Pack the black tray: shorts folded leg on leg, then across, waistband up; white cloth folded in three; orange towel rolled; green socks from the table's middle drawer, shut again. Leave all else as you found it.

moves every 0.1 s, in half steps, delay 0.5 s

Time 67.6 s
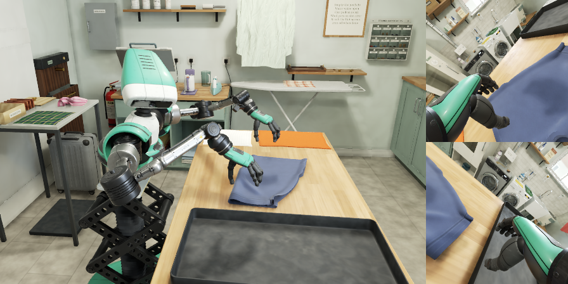C522 R528650522509600499599491491071t515504624i521590625m504590626r488590622l472590609e432632480 L562650625516598492415518549071t515496625i521410625m504411625r488410622l472408608e490640706

R468514433502500505500
R468518437501500507500
R468520442501500507500
R468524445499500506500
R467526451499500506500
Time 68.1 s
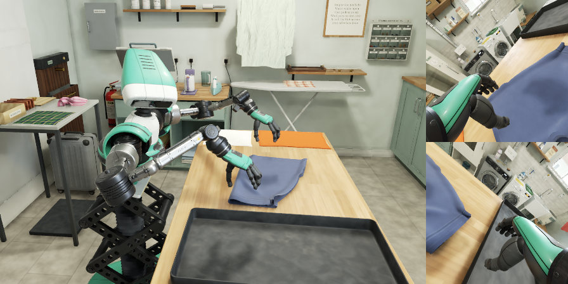C522 R525651516507600499599493491071t515504624i521590625m504590626r488590622l472590609e427632480 L562650625516598492415518549071t515496625i521410625m504411625r488410622l472408608e490640706

R465528454502500505500
R465530459502500505500
R465532463501500507500
R467532469501500507500e469504506
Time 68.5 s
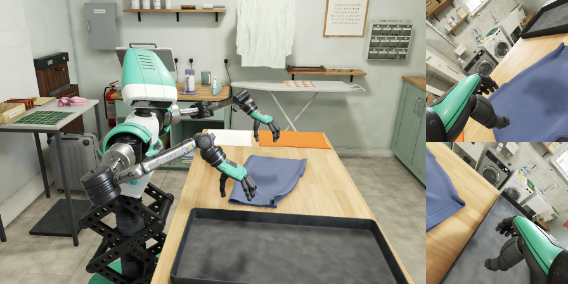C522 R518655502502600500600498491071t515504624i521590625m504590626r488590622l472590609e414631480 L562650625516598492415518549071t515496625i521410625m504411625r488410622l472408608e490640706

R465534472501500507500
R465540477500500509500
R462548478500500513500
R466554487501500512500
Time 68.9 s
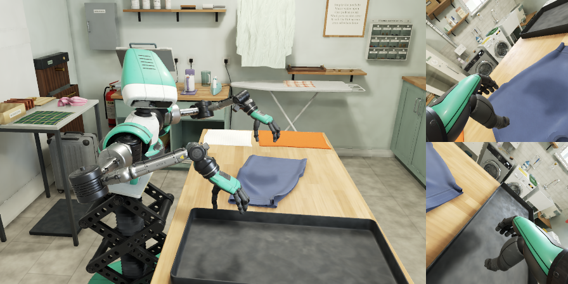C522 R511661493498600500600502491071t515504624i521590625m504590626r488590622l472590609e406631481 L562650625516598492415518549071t515496625i521410625m504411625r488410622l472408608e490640706

R470554493502500510500
R478546499
R486532501
R493518501
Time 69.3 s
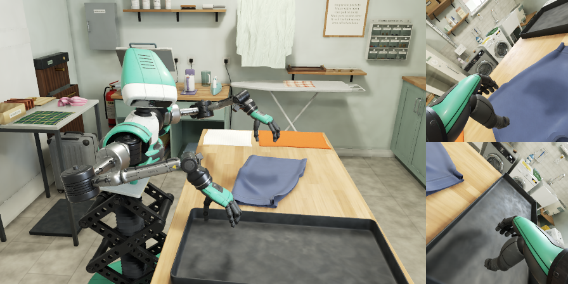C522 R504668488492600501599508491071t515504624i521590625m504590626r488590622l472590609e400631483 L562650625516598492415518549071t515496625i521410625m504411625r488410622l472408608e490640706

hold
hold
hold
R496498500
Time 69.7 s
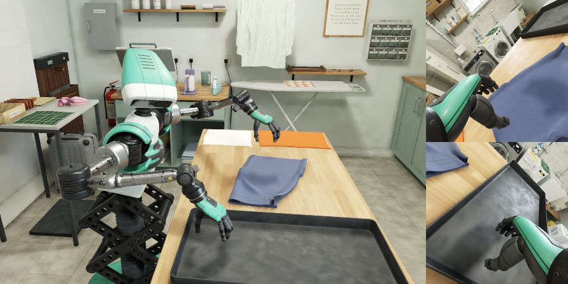C522 R498678486486599501599514491071t515504624i521590625m504590626r488590622l472590609e397630484 L562650625516598492415518549071t515496625i521410625m504411625r488410622l472408608e490640706

R490498502
R486498501
R483500502
R481500501
R481500501
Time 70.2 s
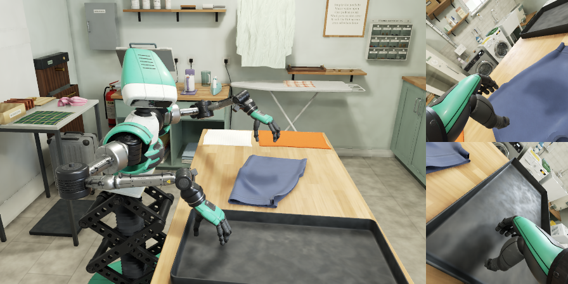C522 R498680486486599501599514491071t515504624i521590625m504590626r488590622l472590609e396630484 L562650625516598492415518549071t515496625i521410625m504411625r488410622l472408608e490640706

R481500501
R482500504
R480500503
R480498503e479506509
